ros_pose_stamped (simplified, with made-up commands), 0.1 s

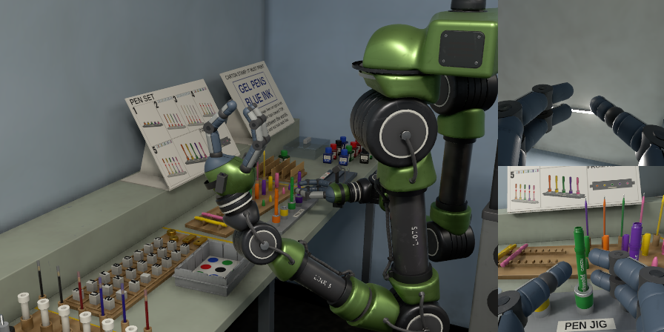R 553 -340 943, 99 12 -5, 12 -99 2, 16, tips 0 -17 146, 12 16 147, -12 16 147. L 277 386 1348, -22 2 98, 95 23 21, 16, tips 0 17 145, 12 -16 146, -12 -16 147. Base. Camera -247 1141 1545, 53 -79 -30, -83 -56 0
right_pose: {position: {x: 0.5533, y: -0.3395, z: 0.9433}, orientation: {x: -0.724, y: -0.051, z: -0.687, w: 0.035}}
right_gripper: {position: 0.0164}
right_thumb: {thumb_x: 0.0000, thumb_y: -0.0174, thumb_z: 0.1458}
right_index: {index_x: 0.0115, index_y: 0.0159, index_z: 0.1469}
right_middle: {middle_x: -0.0115, middle_y: 0.0162, middle_z: 0.1468}
left_pose: {position: {x: 0.2767, y: 0.3859, z: 1.3482}, orientation: {x: 0.061, y: -0.093, z: -0.618, w: 0.778}}
left_gripper: {position: 0.0160}
left_thumb: {thumb_x: 0.0000, thumb_y: 0.0172, thumb_z: 0.1450}
left_index: {index_x: 0.0115, index_y: -0.0158, index_z: 0.1464}
left_middle: {middle_x: -0.0115, middle_y: -0.0159, middle_z: 0.1466}
base: {forward: 0.0000, left: 0.0000, turn_left: 0.000}

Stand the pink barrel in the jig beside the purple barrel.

right_pose: {position: {x: 0.5576, y: -0.3192, z: 1.0032}, orientation: {x: -0.808, y: -0.050, z: -0.586, w: 0.031}}
right_gripper: {position: 0.0163}
right_thumb: {thumb_x: 0.0000, thumb_y: -0.0175, thumb_z: 0.1458}
right_index: {index_x: 0.0115, index_y: 0.0160, index_z: 0.1469}
right_middle: {middle_x: -0.0115, middle_y: 0.0155, middle_z: 0.1469}
left_pose: {position: {x: 0.2763, y: 0.3862, z: 1.3482}, orientation: {x: 0.061, y: -0.094, z: -0.618, w: 0.778}}
left_thumb: {thumb_x: 0.0000, thumb_y: 0.0174, thumb_z: 0.1451}
left_index: {index_x: 0.0115, index_y: -0.0161, index_z: 0.1465}
left_middle: {middle_x: -0.0115, middle_y: -0.0161, middle_z: 0.1467}
base: {forward: 0.0000, left: 0.0001, turn_left: 0.000}
